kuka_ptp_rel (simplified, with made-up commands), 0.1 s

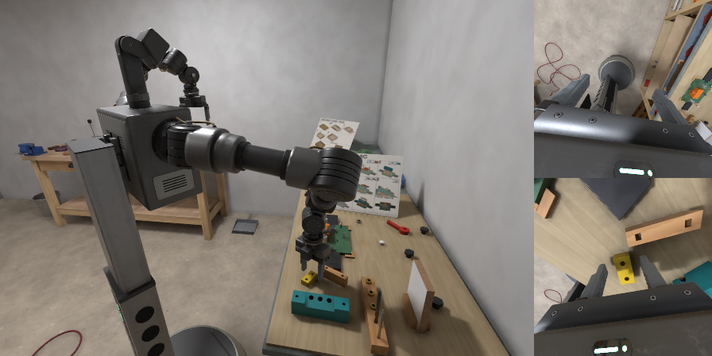R joints 79 65 -122 111 -51 -18 -53, 357 -443 44, 0 0 -100, 6 -100 0, 58. L joints 149 40 -112 133 -73 44 -144, 360 260 488, 1 0 -100, 57 -82 0, 110. Torso joints 888. Base. Camera -216 -900 691, 60 70 -37, 74 -67 -5

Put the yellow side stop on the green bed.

R: PTP_REL {A1 -0.31, A2 -0.12, A3 -0.02, A4 -0.34, A5 0.34, A6 0.00, A7 -0.23}
R: GRIP(40.2)
